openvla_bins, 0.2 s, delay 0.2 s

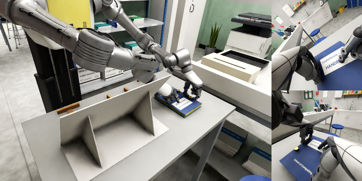R 175 34 927, 26 48 84, 81 37 -46, 76, tips 8 -13 132, 16 111 134, 7 47 81, -11 43 72. L 303 41 941, -3 85 53, -70 -39 60, 6, tips 17 -34 123, 18 -66 124, 7 -47 80, -11 -44 71. Base. Camera 565, 4 -84 -55

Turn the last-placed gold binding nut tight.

128 128 128 128 128 128 149 128 128 128 128 128 128 128 128 128 128 128 128 128 128 129 125 193 171 0 128 122 127 129 133 125 128 128 125 128 128 126 128 128 128
